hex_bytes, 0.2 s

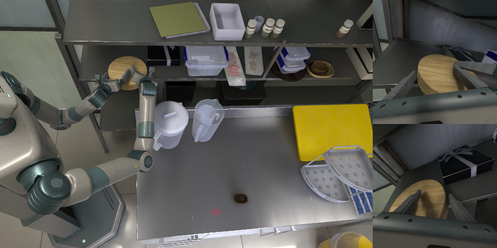R -130 1155 955, -22 49 84, 87 49 -6, 91. L -257 1154 929, 20 35 92, 92 -38 -6, 123. Camera 1523, 9 87 48, 99 -11 0

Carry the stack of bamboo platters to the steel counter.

77A8D05CD71F8B689952E7339286AD6ED77886D140
